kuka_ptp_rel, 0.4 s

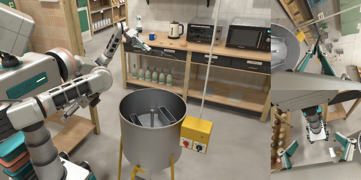R joints 107 4 -93 74 -83 133 -153, 374 20 1203, -64 0 -77, 0 100 0, 144. L joints -4 61 64 107 126 -105 -103, 450 640 1298, 89 -26 -38, 19 -55 81, 14. Torso joints 355. Camera 973 -504 1748, -41 75 -51, 89 46 -3

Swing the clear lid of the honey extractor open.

L: PTP_REL {A1 -0.04, A2 9.35, A3 0.73, A4 -17.28, A5 -0.34, A6 -0.71, A7 5.49}
L: GRIP(0.0)
